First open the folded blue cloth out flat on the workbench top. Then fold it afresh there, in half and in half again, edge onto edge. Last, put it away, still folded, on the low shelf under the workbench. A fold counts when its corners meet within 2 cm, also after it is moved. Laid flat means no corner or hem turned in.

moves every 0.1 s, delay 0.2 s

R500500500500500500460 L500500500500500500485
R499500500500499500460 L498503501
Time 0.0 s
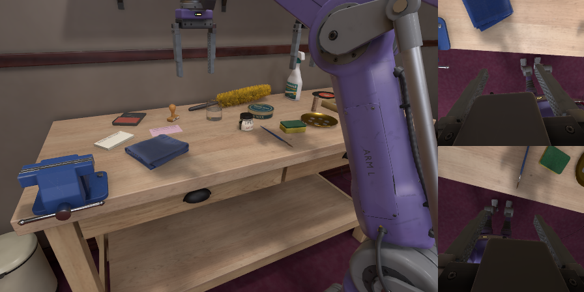C529 R566535440500600500584500554080e634499369 L486535409500600500584500554080e547506337

R498501501500497500460 L495508503501499501500
R497503501500494500460 L490518507501497501500
R495504501501490501467 L484529510502495501500
R492505502501487501500 L478539513502493502500
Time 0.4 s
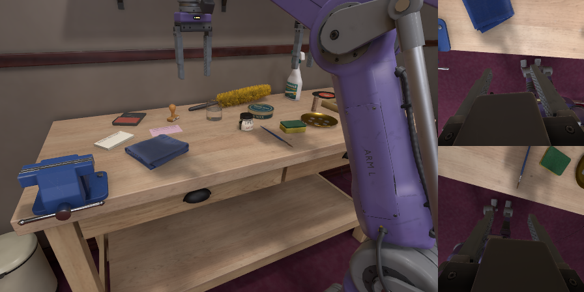C529 R565535440500600500582500557051e634499369 L485538410499600501584500555065e547506337

R491506503501484500500 L474546516503492503500
R490508504501480500500 L472550518503492503500
R488509504502477501500 L472551518503491503500
R487510504502475501500 L472551518503491503500
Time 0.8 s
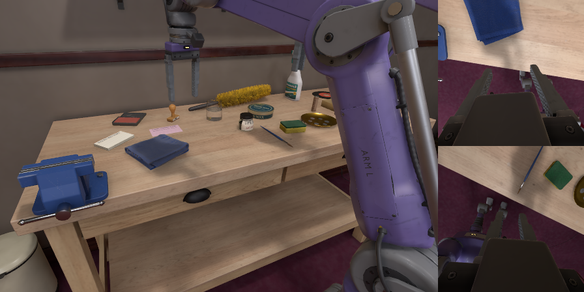C529 R562538441499600501568500573026e633499370 L475556417496600504577501564065e546507337

R486510504502473501500 L472551518503492503500
R484511504503471500500 L472550518504492504500
R483512505503469500500 L473549517504492503500
R483513505503467500500 L477544515503493502500
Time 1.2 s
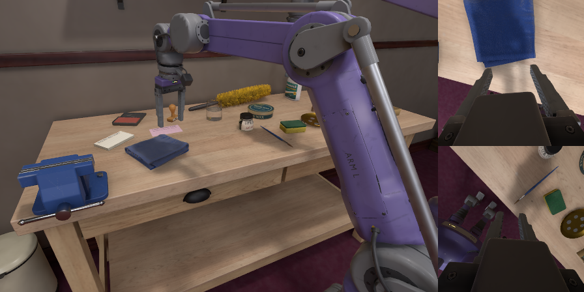C529 R556542443497600504534498594026e631500371 L462579425491599508568501573065e540512343

R482514506504465500500 L482537512501495502500
R481514506504464500500 L488529508
R481513505504464499500 L492522506
R481514505505464499500 L498517505
